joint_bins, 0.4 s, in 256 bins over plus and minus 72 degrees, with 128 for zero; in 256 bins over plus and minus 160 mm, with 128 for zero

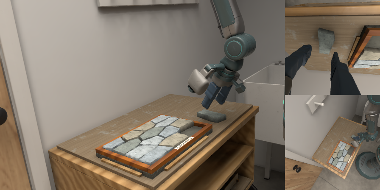R joints -2 56 143 8 -50 13, 436 -13 79, 52 -9 -85, 29 95 8, 59. Torso joints 377. Base. Camera 2 836 397, 63 -72 -27, -77 -64 -9

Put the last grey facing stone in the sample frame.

130 128 128 125 127 127 167 128 128 128 128
